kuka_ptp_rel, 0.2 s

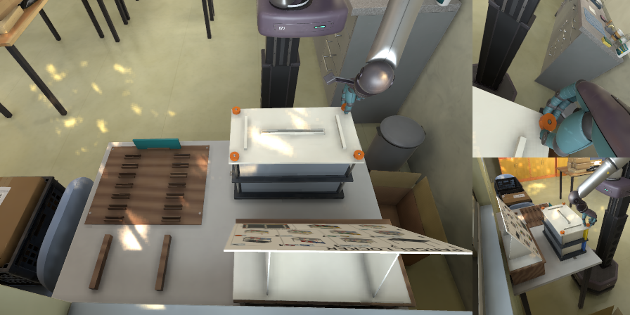R joints -59 66 -45 102 -119 -80 -10, 337 181 256, 1 0 -100, -98 20 -1, 20, tips 14 29 124, 24 64 125, 7 64 124, -10 40 63, -21 39 57. Torso joints 925. Base. Camera 999 -123 917, -57 -6 -82, -3 100 -6

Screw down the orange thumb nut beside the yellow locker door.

PTP_REL {A1 2.89, A2 -1.62, A3 0.44, A4 6.54, A5 12.69, A6 2.33, A7 8.93}
GRIP(5.1)
SET_ring({ring_x 0.0, ring_y 0.0, ring_z -1.2})
SET_little({little_x 0.6, little_y 1.1, little_z -1.6})
